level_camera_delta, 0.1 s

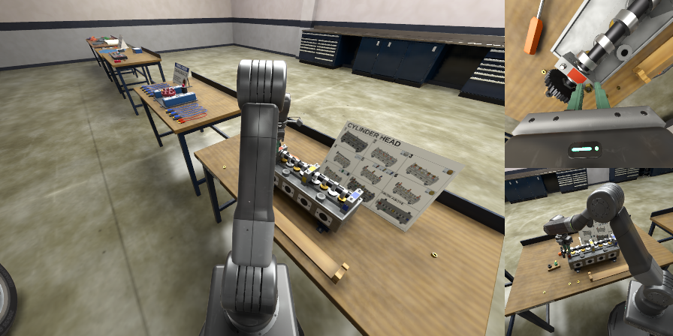R 115 504 723, -1 100 0, -5 0 -100, 21. Base. Camera 703, 0 66 75, 100 0 0

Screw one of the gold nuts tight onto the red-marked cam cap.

R500500500500449500500 B500500500
